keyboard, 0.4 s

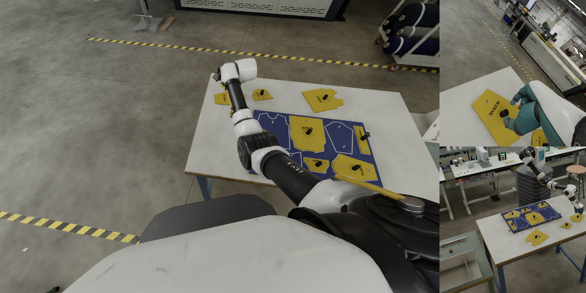R 51 586 638, -1 100 4, -23 -4 97, 16, tips 15 25 124, 15 68 126, 6 44 74, -10 40 66, -22 39 60. Base. Camera 1489, 0 87 49, 100 0 0

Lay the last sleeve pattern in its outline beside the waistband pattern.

> d2 f13 x5 thumb 0 4 -1 index 1 -7 -2
